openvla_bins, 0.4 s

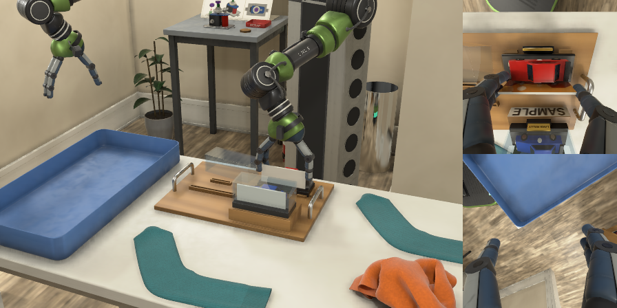R -438 -189 1563, 2 90 43, -77 28 -57, 126, tips 0 -75 146, 12 74 147, -12 74 147. L 135 40 1403, 3 90 44, 88 19 -44, 107, tips 0 62 145, 12 -56 148, -12 -66 145. Base. Camera 705, -2 -91 -42

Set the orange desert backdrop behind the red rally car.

128 128 128 128 128 128 255 128 128 128 128 128 128 128 128 128 128 125 127 133 128 125 189 128 126 128 128 130 128 128 130 128 128 128 128
